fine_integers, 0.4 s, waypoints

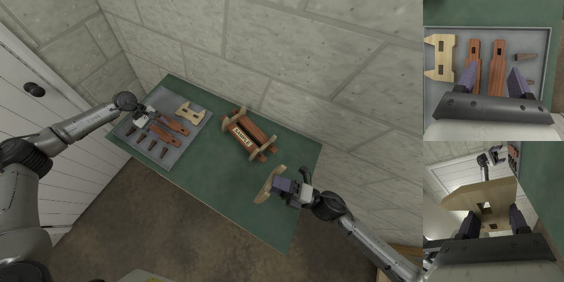R 372 -158 158, 16 99 -1, -1 0 -100, 55. L 510 325 92, -3 -60 -80, -90 37 -24, 60. Base. Head 15 64. Camera 220 16 701, 42 11 -90, 25 -97 0
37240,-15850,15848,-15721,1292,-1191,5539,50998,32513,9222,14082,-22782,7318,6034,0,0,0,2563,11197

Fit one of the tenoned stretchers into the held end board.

37262,-15853,15863,-15691,1286,-1176,4550,53534,39533,8241,15722,-21837,4469,6034,-7,1,-2,2537,11195
